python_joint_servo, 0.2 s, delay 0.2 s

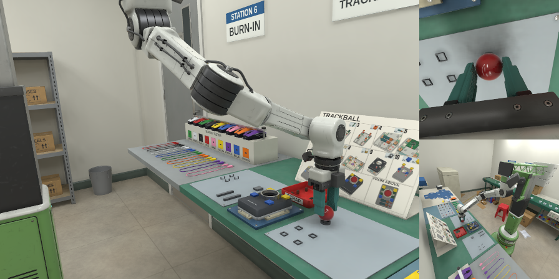R joints 91 65 -113 90 63 -69 99, 676 -375 46, 0 0 -100, 100 1 0, 42. Torso joints 578. Base. Camera 15 -918 440, 47 86 -22, 87 -49 -5
arm.servo_j([1.582, 1.126, -1.971, 1.572, 1.092, -1.210, 1.729])
arm.gripper.move(0.042)
torso.move(0.578)
base.move(0.000, 0.000, 0.000)

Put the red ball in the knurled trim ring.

arm.servo_j([1.655, 1.184, -1.972, 1.789, 1.087, -1.293, 1.840])
arm.gripper.move(0.040)
